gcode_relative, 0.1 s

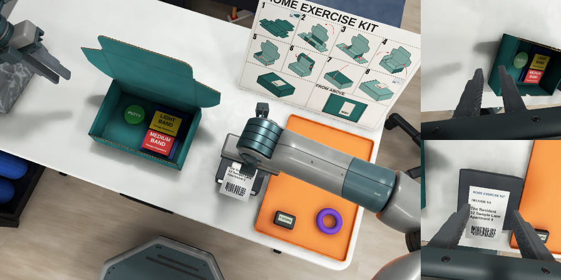R 519 -118 858, 1 0 -100, 0 -100 0, 71. L 578 402 901, 0 -42 -91, 42 -82 38, 26. Base. Camera 317 -93 1767, 25 9 -96, 33 -94 0

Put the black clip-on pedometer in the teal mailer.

T1 G91 G1 X-11.5 Y-20.7 Z0.0
